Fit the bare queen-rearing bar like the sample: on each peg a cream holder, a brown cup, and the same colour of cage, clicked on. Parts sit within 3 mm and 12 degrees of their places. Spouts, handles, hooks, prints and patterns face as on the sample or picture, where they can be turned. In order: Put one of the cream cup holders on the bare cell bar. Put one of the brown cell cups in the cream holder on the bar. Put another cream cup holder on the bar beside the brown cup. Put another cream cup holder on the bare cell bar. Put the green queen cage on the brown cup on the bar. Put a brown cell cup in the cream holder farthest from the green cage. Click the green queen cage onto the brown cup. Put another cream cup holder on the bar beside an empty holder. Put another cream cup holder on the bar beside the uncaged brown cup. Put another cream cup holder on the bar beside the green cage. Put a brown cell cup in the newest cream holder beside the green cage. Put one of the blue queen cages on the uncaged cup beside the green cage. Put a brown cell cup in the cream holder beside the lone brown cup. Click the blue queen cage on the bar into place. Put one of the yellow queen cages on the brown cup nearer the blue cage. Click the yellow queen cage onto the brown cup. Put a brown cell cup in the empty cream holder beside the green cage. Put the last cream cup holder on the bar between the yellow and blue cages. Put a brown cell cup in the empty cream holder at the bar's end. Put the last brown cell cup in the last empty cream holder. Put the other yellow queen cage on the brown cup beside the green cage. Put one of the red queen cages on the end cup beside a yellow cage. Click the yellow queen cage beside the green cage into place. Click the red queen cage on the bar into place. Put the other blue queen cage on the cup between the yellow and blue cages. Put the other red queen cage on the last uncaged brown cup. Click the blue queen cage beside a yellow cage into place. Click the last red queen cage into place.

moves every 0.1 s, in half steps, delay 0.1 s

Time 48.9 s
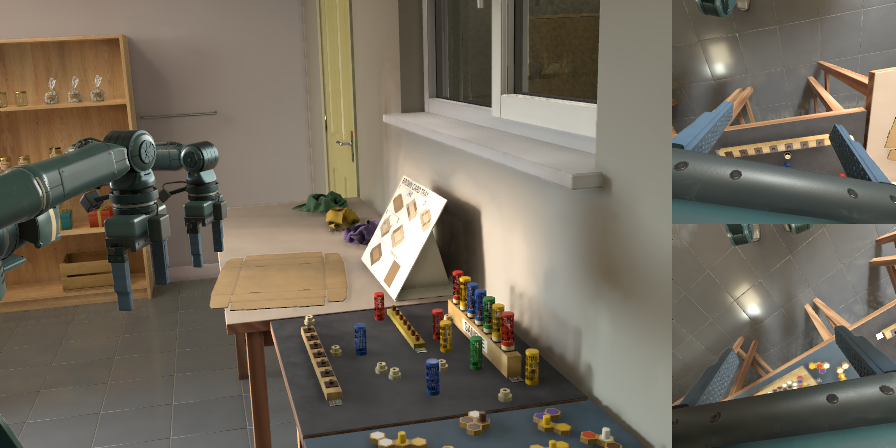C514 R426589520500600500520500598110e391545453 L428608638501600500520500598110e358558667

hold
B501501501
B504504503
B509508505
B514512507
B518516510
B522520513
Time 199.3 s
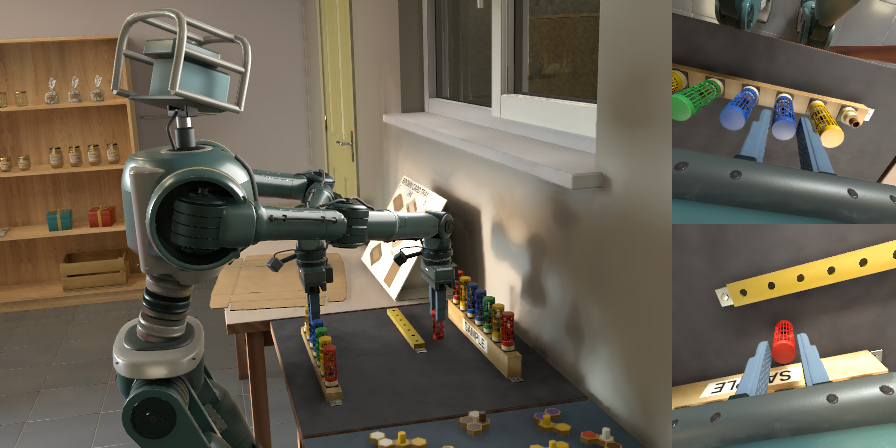C514 R553655661500600500482500598026e502586607 L483649644501600500482500598030e483589718

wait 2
L500494500
L500484500
L500474500
L500474500501500502500
L500480500
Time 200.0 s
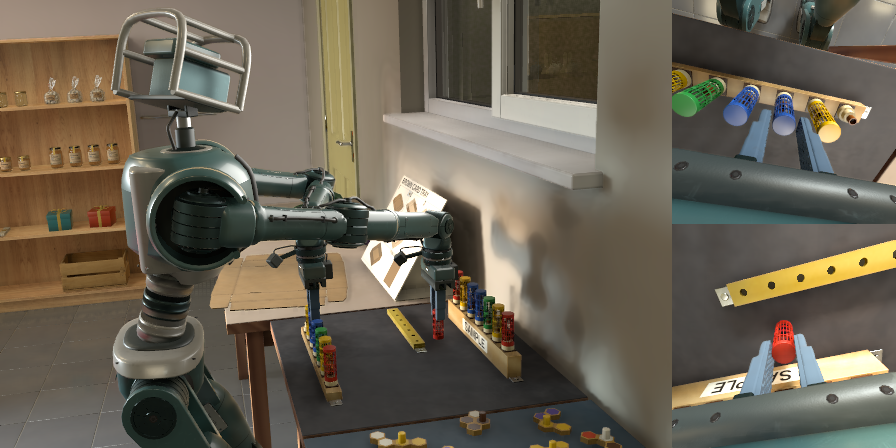C514 R553655661500600500482500598024e502586607 L483646643501600500482500598030e484587718

hold
L500498500
hold
hold
L500500500500500500482
hold
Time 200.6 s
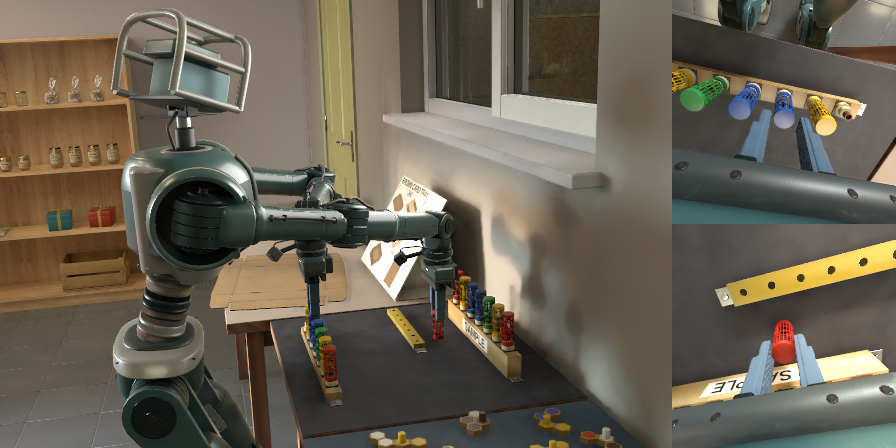C514 R553655661500600500482500598024e502586607 L483643643500600500482500598030e484586718

hold
hold
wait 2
L500506500
L500514500
L500520500
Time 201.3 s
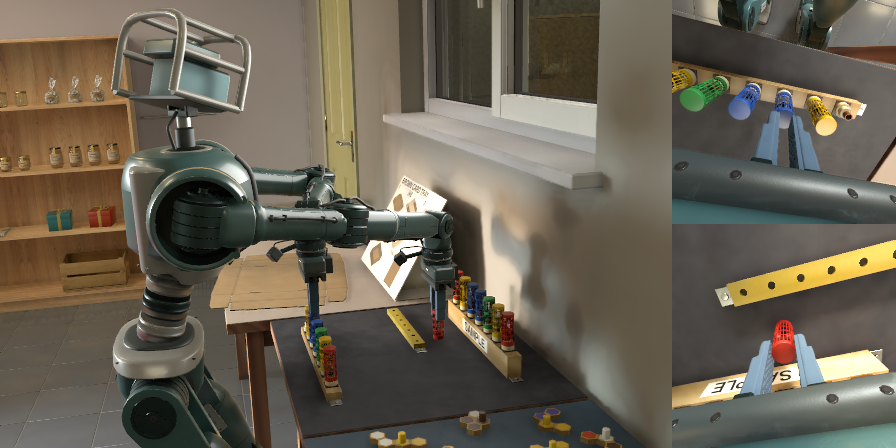C514 R553655661500600500482500598024e502586607 L483643643500600500482500598012e484586718

L500522500
L501528502
L501530502
L501532502
hold
L501534502
hold
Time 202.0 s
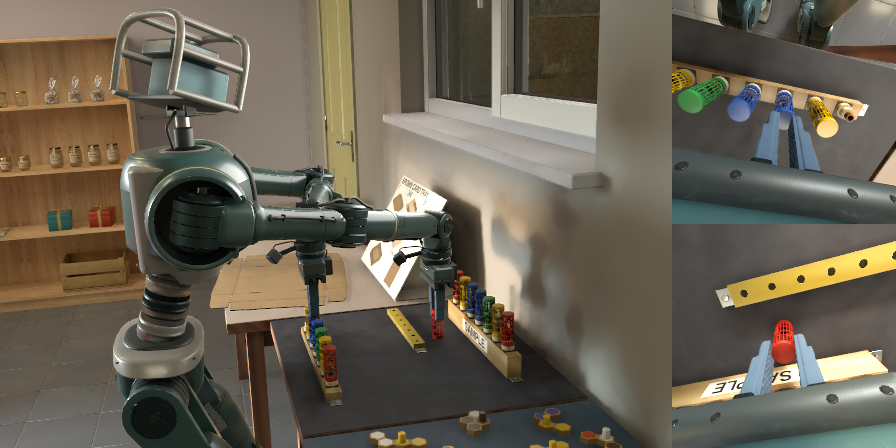C514 R552655661500600500482500598024e502586607 L483644643501600500482500598012e484587718

hold
L502500504
L507470510500500500500
L522456531499498498500
L532462555499496498500
L543482575500494500500e451470565
L551498586500492500500
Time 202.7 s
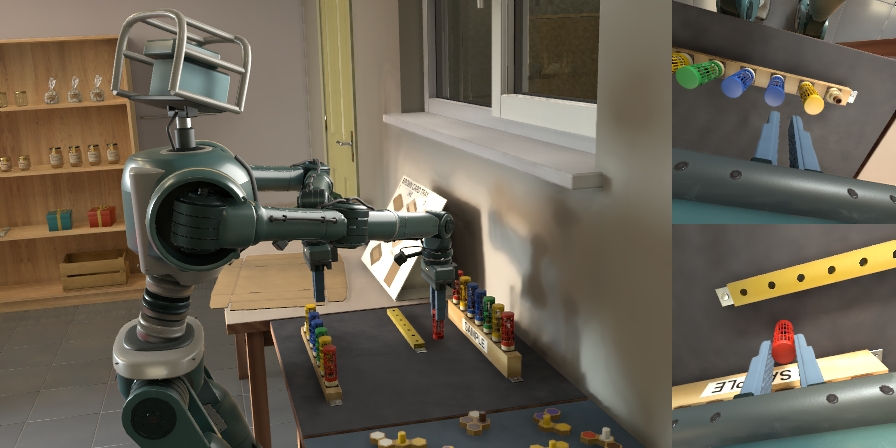C514 R553655661500600500482500598024e502586607 L487637650501600500480500598012e480582725

L556506590500492500500
R500496500 L554506591500492500500
R494482501 L554506591500494500500
R487464500 L554506591502494499500
R467450502 L555506589502492499500
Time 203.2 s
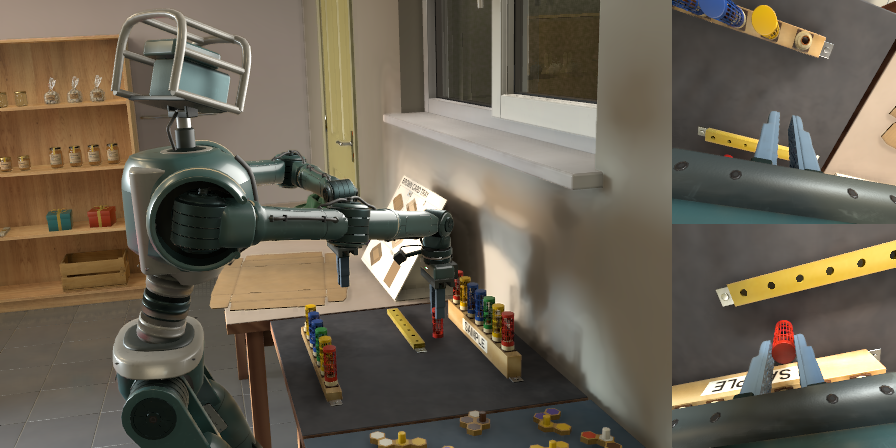C514 R552654661500600500482500598024e504586605 L501638674500600499474501597012e464579740

R447440504 L552506583500492500500
R441440505 L550506584500494500500
R441446505 L551506586502494499500e486494508
R433464507 L547504579502494499500e493492504
R422482508 L541504567502494499500e498496501
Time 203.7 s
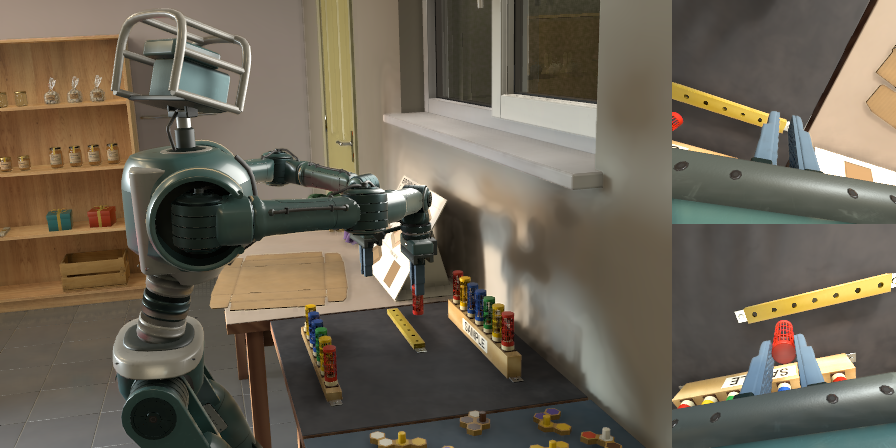C514 R541640662501600500481500598024e511576593 L513639695500600499468501595012e457578745

R407494509501500502500 L528504548e500500500
R395496512 L517502532500498500500e500500500
R389494510 L509500516
R389494510 L503500505
R390496512
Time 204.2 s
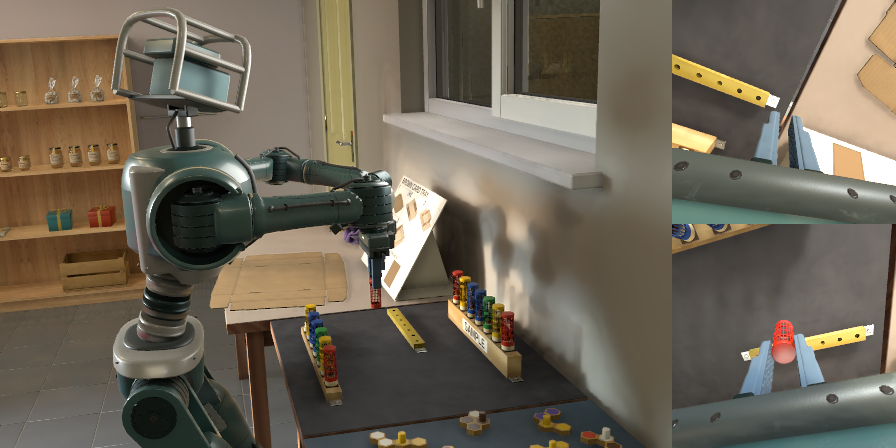C514 R517636664501600500482500598024e513573590 L522640710500600500465500594012e456577745

R389496513
R394498510
R398502510
R418520508
R446540505
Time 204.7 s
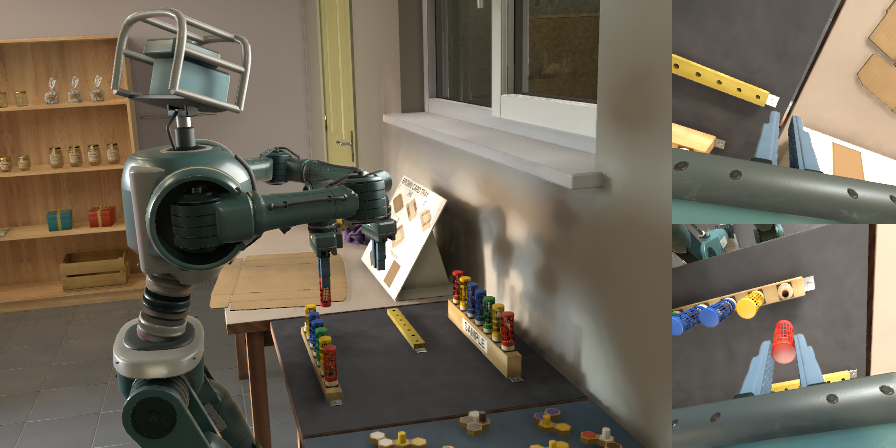C514 R486636668501600500481500598024e510572597 L522640710500600500465500594012e456578745

R470544503
R489534501501500502500
R500520500
R502510499
R500504500
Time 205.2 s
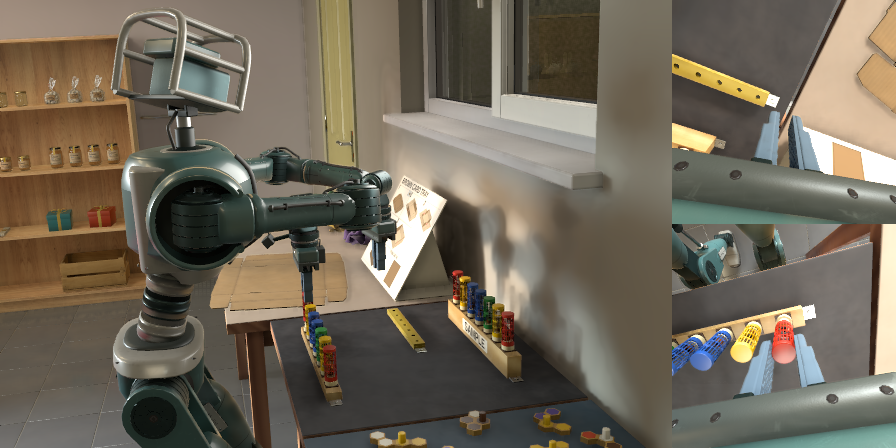C514 R478644668500600500482500598024e508576600 L522640710500600500465500594012e456578745

hold
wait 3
R498502501
R498504501
R500506500
R500506500
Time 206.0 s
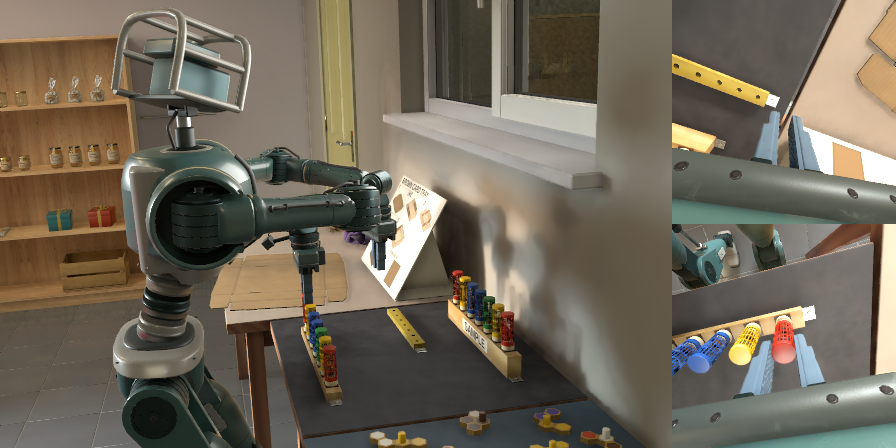C514 R478645668500600500482500598024e508577600 L522640710500600500465500594012e456578745

R500508500
R500508500
R500508500
R500506500
R500506500
